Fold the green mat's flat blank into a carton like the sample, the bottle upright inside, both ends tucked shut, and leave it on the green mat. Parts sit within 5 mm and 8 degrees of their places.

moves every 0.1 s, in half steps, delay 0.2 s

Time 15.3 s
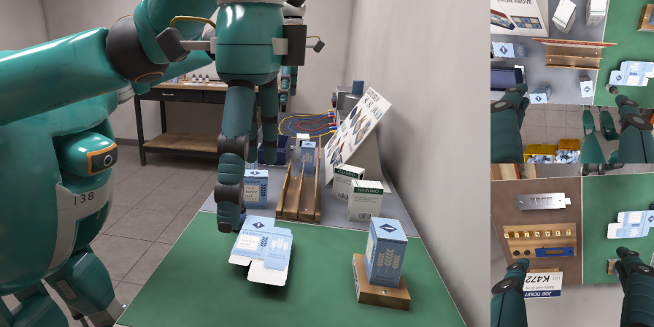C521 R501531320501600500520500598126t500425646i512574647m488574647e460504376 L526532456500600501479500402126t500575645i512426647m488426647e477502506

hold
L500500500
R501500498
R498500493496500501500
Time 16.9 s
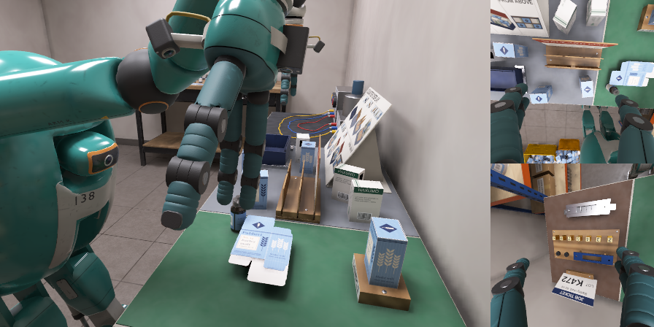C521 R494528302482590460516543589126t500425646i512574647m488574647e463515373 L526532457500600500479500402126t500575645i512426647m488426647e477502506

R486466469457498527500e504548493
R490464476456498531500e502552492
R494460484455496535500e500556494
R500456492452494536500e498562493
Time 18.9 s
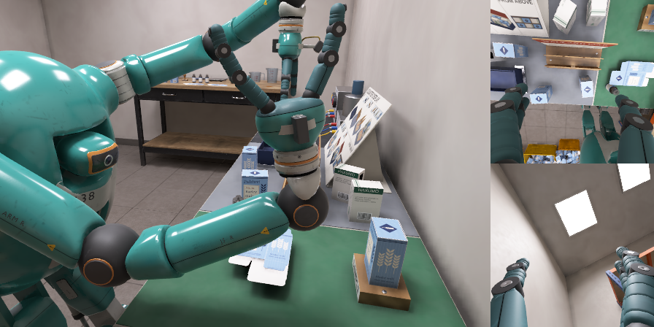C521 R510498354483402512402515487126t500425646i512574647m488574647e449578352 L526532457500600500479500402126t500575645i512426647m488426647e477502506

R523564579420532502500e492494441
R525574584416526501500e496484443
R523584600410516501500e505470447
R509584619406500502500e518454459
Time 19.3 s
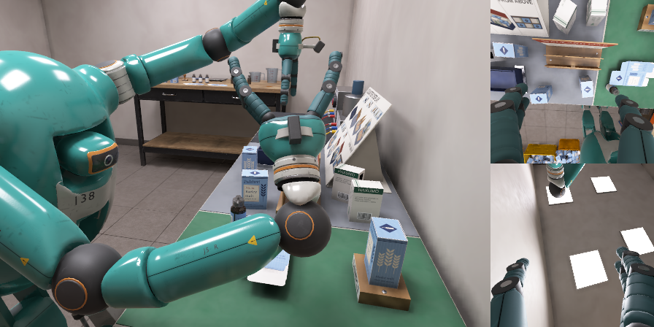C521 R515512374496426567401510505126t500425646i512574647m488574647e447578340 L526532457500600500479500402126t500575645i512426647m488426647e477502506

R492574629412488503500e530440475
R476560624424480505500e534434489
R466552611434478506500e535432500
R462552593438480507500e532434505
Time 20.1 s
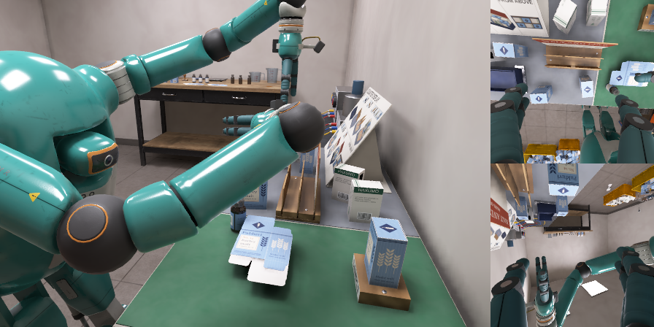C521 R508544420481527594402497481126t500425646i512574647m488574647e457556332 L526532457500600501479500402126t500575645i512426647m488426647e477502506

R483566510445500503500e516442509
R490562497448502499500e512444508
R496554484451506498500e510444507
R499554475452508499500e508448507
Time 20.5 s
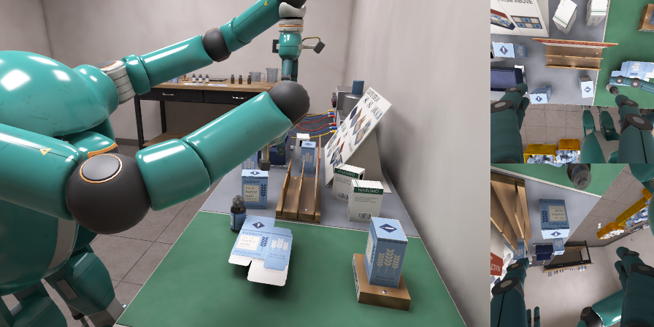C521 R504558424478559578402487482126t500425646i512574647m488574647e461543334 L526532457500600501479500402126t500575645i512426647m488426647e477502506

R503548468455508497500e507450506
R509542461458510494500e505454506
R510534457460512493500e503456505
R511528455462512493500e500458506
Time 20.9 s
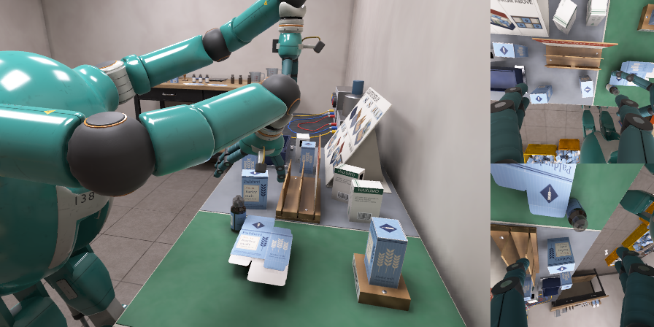C521 R504571417483585550402484494126t500425646i512574647m488574647e462531335 L526532457500600501479500402126t500575645i512426647m488426647e477502506

R513524454466510494500e500462506
R513518454471510494500e499466504
R513514454473510494500e497470503
R512510458475510493500e497470503
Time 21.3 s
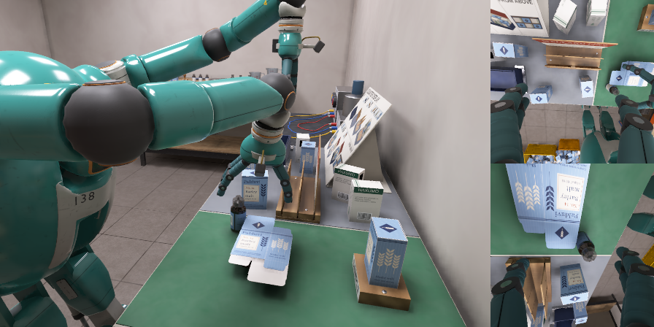C521 R507578407490596527401488506126t500425646i512574647m488574647e463523336 L526532457500600501479500402126t500575645i512426647m488426647e477502506

R511510462477510493500e499476504
R512506466481508494500e499480504
R511502470485506496500e497480503
R508500473488506497500
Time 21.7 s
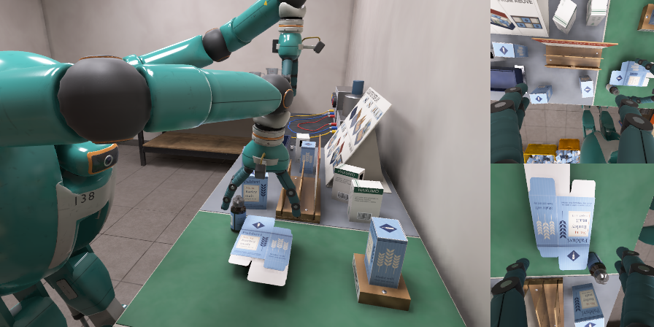C521 R510580397497599510401495516126t500425646i512574647m488574647e462517337 L526532457500600501479500402126t500575645i512426647m488426647e477502506

R506500479490506497500
R504500487492504498500
R502500492
R501500496498500499500
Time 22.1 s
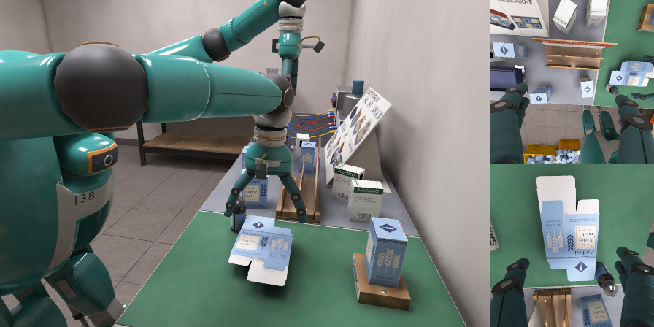C521 R512580392499600501402499520126t500425646i512574647m488574647e462513337 L526532457500600500479500402126t500575645i512426647m488426647e477502506

hold
hold
hold
R497516495
R495532488501500498500
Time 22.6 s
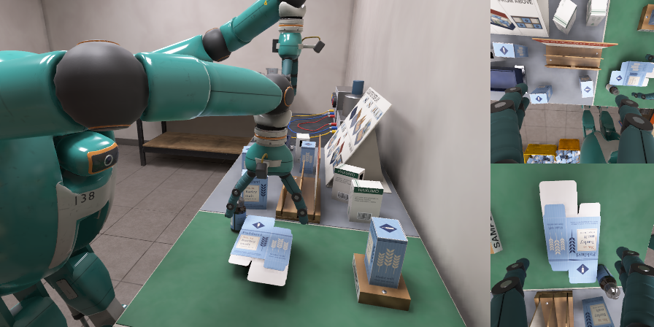C521 R512580391500600500402500521126t500425646i512574647m488574647e462513337 L526532457500600500479500402126t500575645i512426647m488426647e477502506

R496540486
R496536486
R496522493
hold
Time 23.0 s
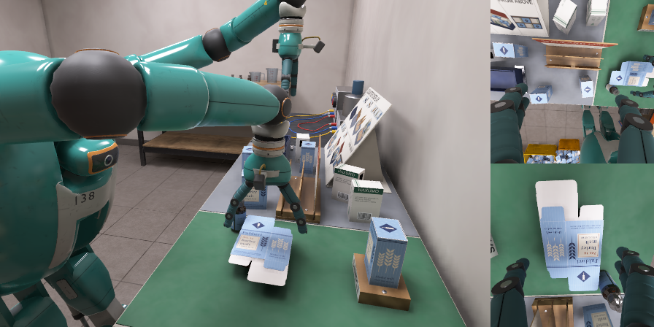C521 R511585389501600500402501521126t500425646i512574647m488574647e461516335 L526532457500600500479500402126t500575645i512426647m488426647e477502506

R500500500
hold
R500504500t500503500i500497500m500497500 Lt500496500i500504500m500504500
R500518500t500508503i500494502m500494502 Lt500488500i500512500m500512500
R500534500t500503500i500497500m500497500 Lt500488500i500512500m500512500
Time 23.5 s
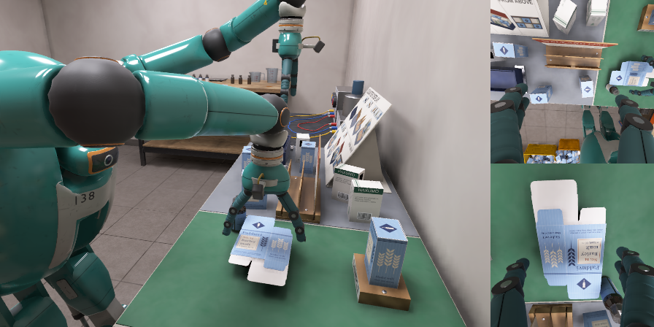C521 R511588388501600500402501521126t500425646i512574647m488574647e461517334 L526532457500600500479500402126t500575645i512426647m488426647e477502506

R500540500t500510503i500493502m500493502 Lt500490500i500511500m500511500
R500534500t500498498i500501499m500501499 Lt500493500i500511500m500511500
R500520500t500507501i500495501m500495501 Lt500494500i500511500m500511500
Rt500495498i500503499m500503499 Lt500494500i500511500m500511500
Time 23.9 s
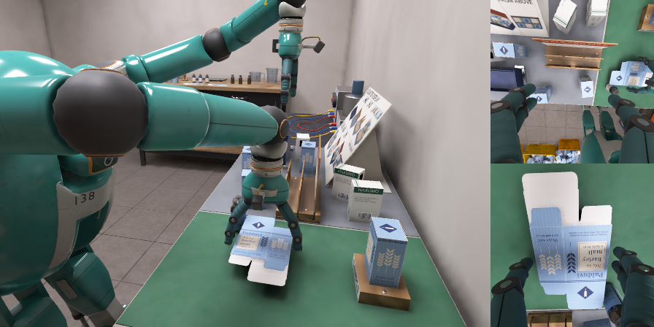C521 R511594388500600500402500521120t500431647i512569648m488569648e462520334 L526532457500600500479500402107t500563646i512439647m488439647e477502506

Ri500503499m500503499 Lt500494500i500511500m500511500
R500500500 Lt500493500i500511500m500511500
Lt500492500i500511500m500511500
Lt500491500i500512500m500512500
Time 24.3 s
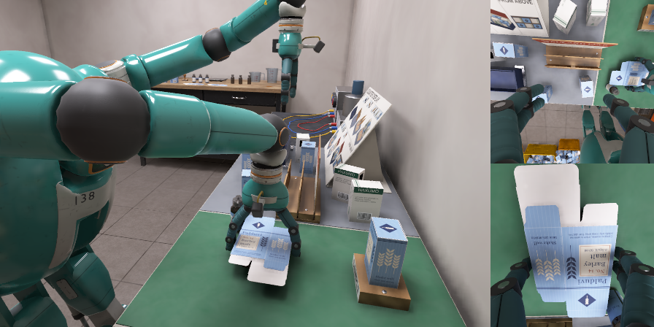C521 R511597388501600500402501521120t500431646i512568648m488568648e462522334 L526532457500600500479500402087t500556646i512451647m488451647e477502506

Lt500491500i500512500m500512500
Lt500491500i500512500m500512500
Lt500492500i500511500m500511500
Lt500489500i500506500m500506500
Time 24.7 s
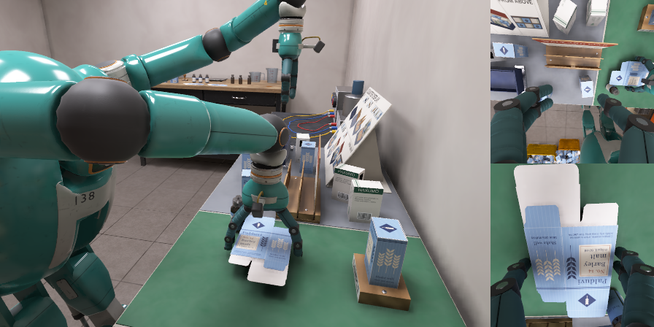C521 R511597388501600500402501521125t500429646i512570647m488570647e462522334 L526532457500600500479500402064t500546646i512465647m488465647e477502506

Lt500488500i500504500m500504500
Lt500488500
Lt500494498i500506498m500506498
Rt500503500i500498500m500498500 Lt500497500i500501500m500501500
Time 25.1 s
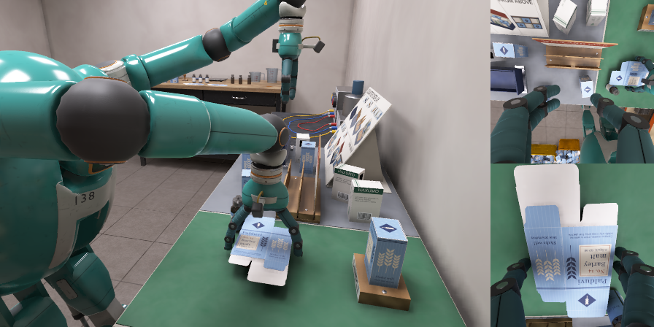C521 R511597388501600500402501521125t500428646i512570647m488570647e462522334 L526532457500600500479500402043t500534646i512474647m488474647e477502506

Rt500511500i500490500m500490500 Lt500497500
Rt500512500i500489500m500489500
Rt500510500i500489500m500489500 Lt500498500i500499500m500499500
Rt500504500i500495500m500495500
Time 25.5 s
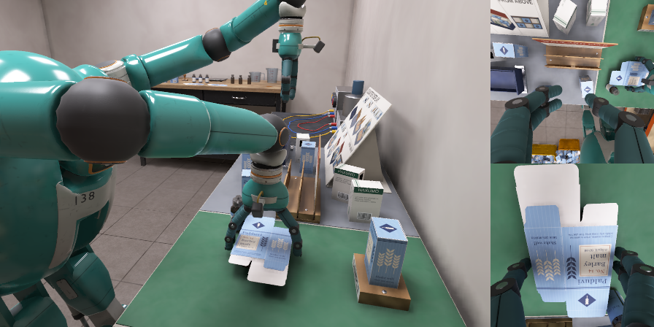C521 R511597388501600500402501521122t500430646i512569647m488569647e462522334 L526532457500600500479500402034t500528645i512477646m488477646e477502506

Rt500498501i500500501m500500501
Rt500504502i500497501m500498501
Rt500509503i500494502m500495502
Ri500494501m500494501 L500500500500498500500
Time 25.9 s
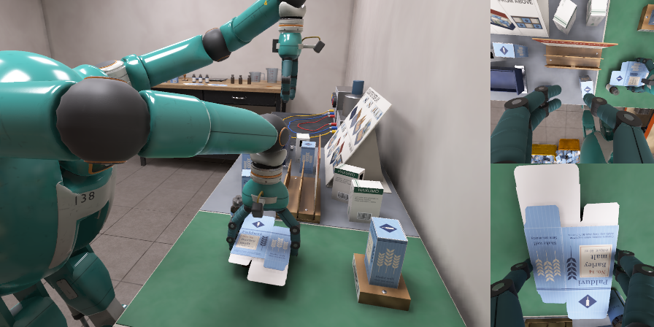C521 R511597388501600500402501521106t500437645i512560647m488560647e462522334 L526532457500600500479500402033t500526646i512476647m488476647e477502506

Rt500512501i500491501m500491501 L497498497489478503500e493492510
R500498500t500511501 L494496492477452508500e478478525
R506470500 L492496491471438513500e477484531
R513432500e496460505 L490496491470436516500e483500530
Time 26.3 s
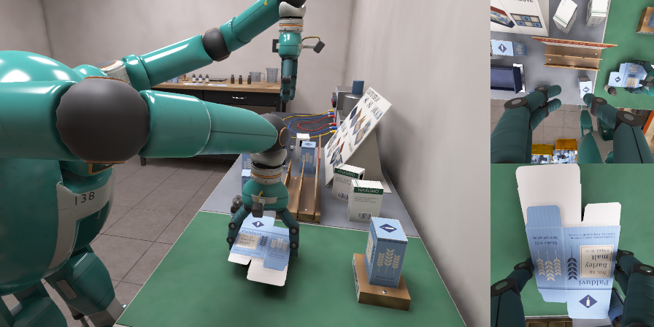C521 R511597388501600500402501521104t500438647i512560647m488559647e462522334 L526532456499600497486497401033t500526646i512476647m488476647e477501507

R512414503 L492496491471436521500
R505412510 L493496490470438525500
R500414515 L493498490471438529500
R494412519 L493498490474440532500
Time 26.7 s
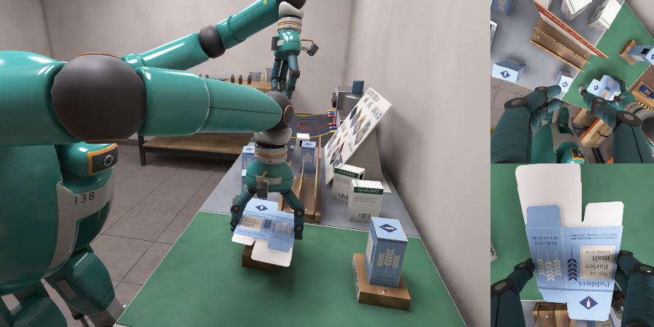C521 R513585388501600500402501521102t500439647i512558647m488558647e461515335 L524531454494596474535478409033t500526646i512476647m488476647e472500513

R489414524 L490498491475442535500
R488416526 L490496491474444538500
R488416528 L493498490475446543500
R486416527 L493498490476450545500
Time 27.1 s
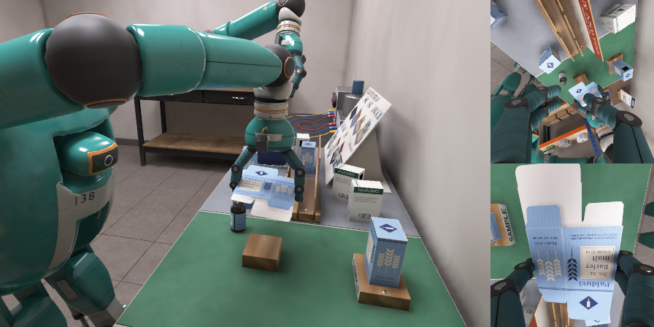C521 R512568391501600500402501521102t500439647i512558647m488558647e460506338 L522530451490588454572475435033t500526646i512476647m488476647e469503520

R486416525 L493498490477452550500
R486418525 L491498489477454552500
R491446518 L491500489478456554500
R498480508 L493498490479460556500
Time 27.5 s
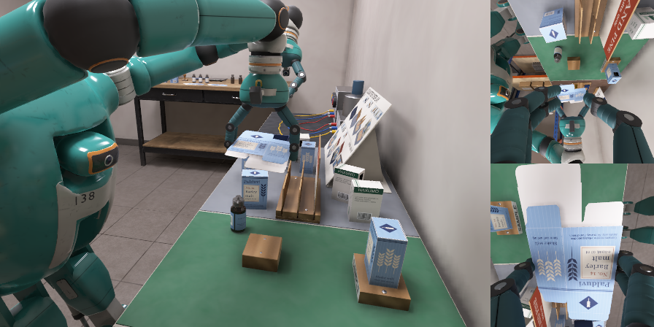C521 R509547398501600500402501521102t500439647i512558647m488558647e458497343 L520529448485572432597499477033t500526646i512476647m488476647e466507525

L493498490479464558500
L493498488480468561500
L491500489480472563500
L491500489479474565500
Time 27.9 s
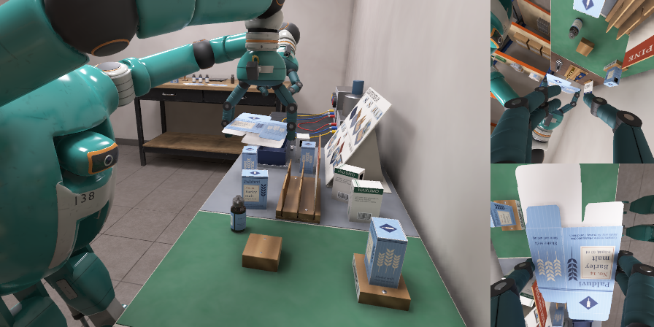C521 R507540401500600501402500520102t500439647i512558647m488558647e457493346 L518528446482555418594534503033t500526646i512476647m488476647e463510529

L491498489480478567500
L491498487480482567500
L491500487482486568500
L491500487482490568500e499512504
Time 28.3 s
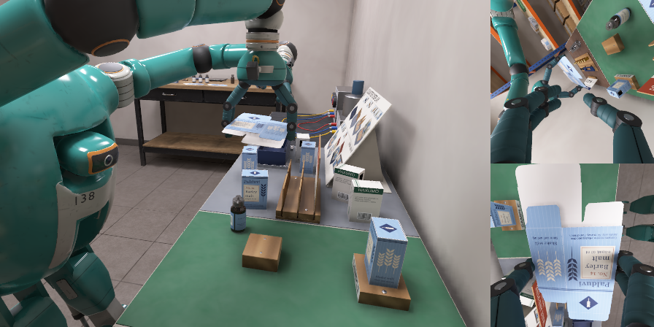C521 R507540400500600501402500520102t500439647i512558647m488558647e457493346 L516527442480529407559580512033t500526646i512476647m488476647e461513532

L491498487483494560500e499508502
L491498487486498548500
L491500487492498529500
L491496487
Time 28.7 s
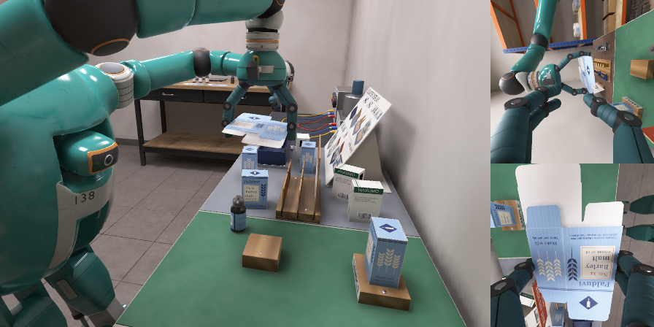C521 R507540400501600501402500520102t500439647i512558647m488558647e457493346 L514526439479506402513599503033t500526646i512476647m488476647e461516533

L494494492500500500500
hold
hold
L496524491500500494500
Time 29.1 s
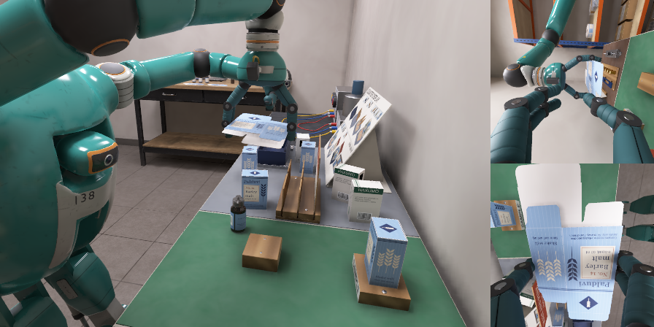C521 R508540400500600501402500521102t500439647i512558647m488558647e457493346 L512526437480500402500600500033t500526646i512476647m488476647e460517533

L492546483499500489500
L491556481497502489500
L492550477498500487500
L491534460497500482500
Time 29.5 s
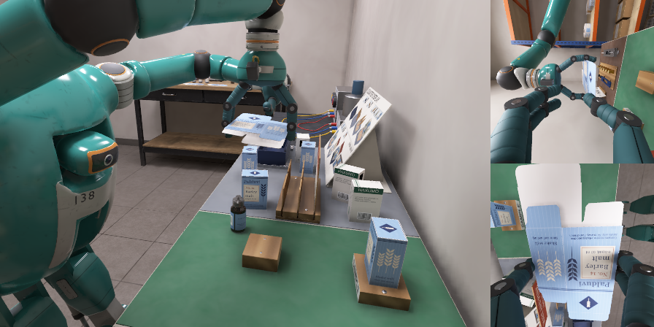C521 R507540400500600501402500521102t500439647i512558647m488558647e457493346 L511531435480500402504600500033t500526646i512476647m488476647e461518533

L487514444497500480500
L486504440497500482500
L488500449497500482500
L489500472494500469500
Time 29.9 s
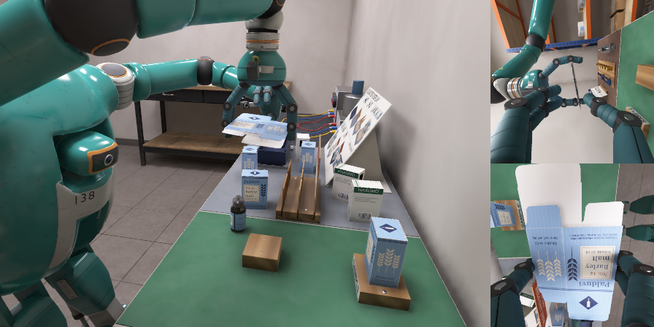C521 R507540400500600500402500521102t500439647i512558647m488558647e457493346 L509538427479500402516599497033t500526646i512476647m488476647e464523531

L488498490491500454500
L489500501488500447500e491504510
L489500503488500447500
L495498503488500442500
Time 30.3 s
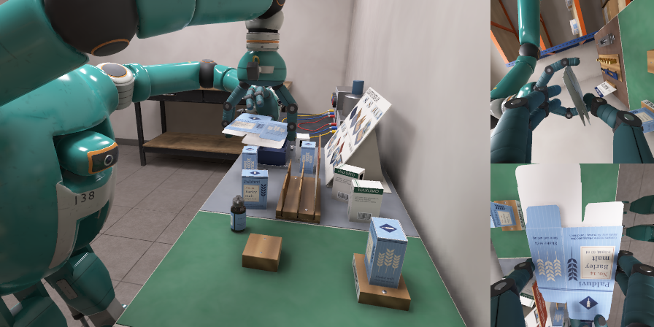C521 R508540400500600501402500521102t500439647i512558647m488558647e457493346 L507538419479501402539592492033t500526646i512476647m488476647e466525529

L502496501488500440500
L502496499490500449500
L501496498491500460500
L500494500493500467500
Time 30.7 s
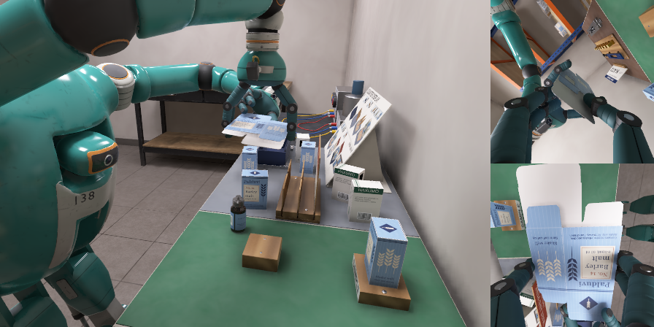C521 R507540400500600501402500521102t500439647i512558647m488558647e457493346 L505538420479501402574566485033t500526646i512476647m488476647e465527530

L500494500495502474500
Rt500511500i500491500m500492500 L500496500496502484500
L502498501499500496500
Rt500508500i500492500m500493500 L503494505501500504500
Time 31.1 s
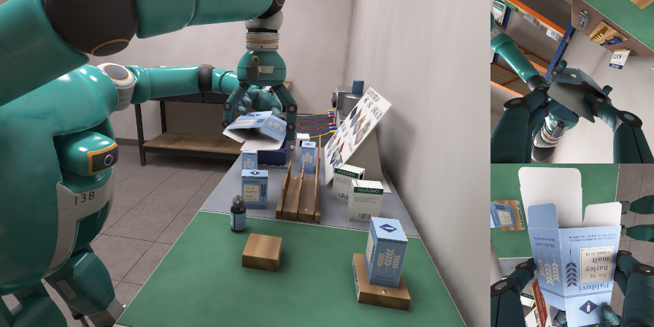C521 R507540400501600501402500521097t500442647i512556647m488556648e457493346 L505536420479501402588543481033t500526646i512475647m488476647e465529530

Rt500508499i500492500m500492500 L503490511502500509500
Rt500508499i500492500m500492500 L508490531502500509500
Rt500509499i500492500m500492499 L513490556502500509500
Rt500509499i500492500m500492499 L516492580
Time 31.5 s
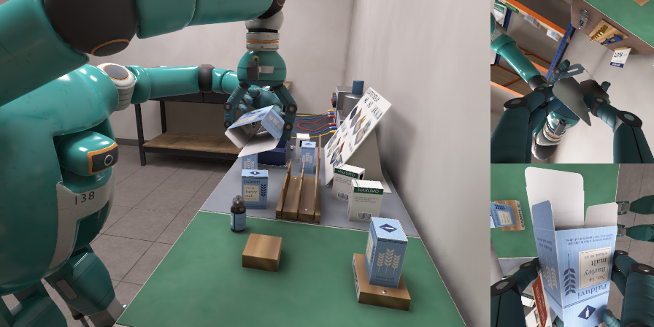C521 R507540400500600501402500521084t500449647i512549647m488549647e457493346 L506535421479501402588544481033t500526646i512475647m488476647e465528531

Rt500509499i500492499m500493499 L517496586
Rt500509499i500492499m500493499 L510498557
Rt500509499i500491499m500492500 L505498520500500500500
Rt500506500
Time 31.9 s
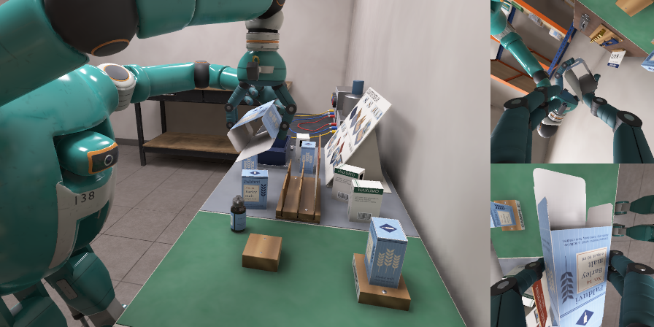C521 R507540400500600501402500520068t500457645i512542647m488542646e457493346 L509534436479501402586548482033t500526646i512475647m488476647e460526535

Ri500494500m500494500
hold
Rt500502500
Rt500501500m500498500
